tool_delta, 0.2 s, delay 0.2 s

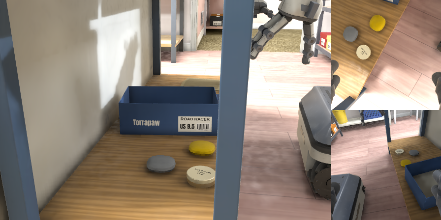R 331 124 1324, -20 42 -88, -96 8 26, 126, tips 0 -75 146, 12 74 147, -12 74 147. L 261 148 785, -24 95 21, 94 17 28, 126, tips 0 75 145, 12 -74 147, -12 -74 147. Camera 636, 0 34 94, 100 1 0

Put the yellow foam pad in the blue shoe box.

R493501504 L498501509
